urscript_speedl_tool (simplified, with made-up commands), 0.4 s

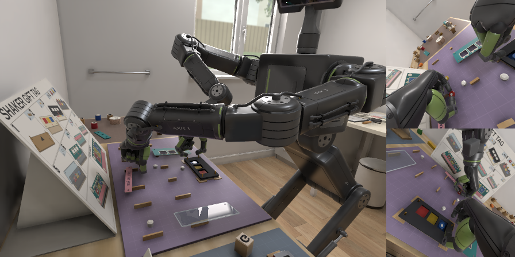R 9 312 671, 1 100 1, -90 1 -43, 15, tips 17 26 106, 17 68 108, 6 43 74, -10 40 66, -21 39 59. L -143 337 607, -1 100 0, 39 0 -92, 5, tips 18 -32 107, 19 -60 108, 7 -44 68, -10 -40 61, -21 -39 55. Base. Camera 345, 1 31 95, 100 -5 0

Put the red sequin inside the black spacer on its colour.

right: speedl(in_tool([-0.161, 0.121, -0.043, -0.01, -0.02, -0.84]), a=5)
right: rq_move(214)
right: set_thumb([0.000, 0.000, 0.000])
right: set_index([0.000, 0.000, 0.000])
right: set_middle([0.000, 0.000, 0.000])
right: set_ring([0.000, 0.000, 0.000])
right: set_little([0.000, 0.000, 0.000])
left: speedl(in_tool([0.027, 0.010, -0.064, 0.00, 0.00, 0.00]), a=5)
left: rq_move(255)
left: set_thumb([0.000, 0.000, 0.000])
left: set_index([0.000, 0.000, 0.000])
left: set_middle([0.000, 0.000, -0.006])
left: set_ring([0.000, -0.002, -0.005])
left: set_little([-0.001, -0.004, -0.006])
set_base([0.000, 0.000, 0.000])
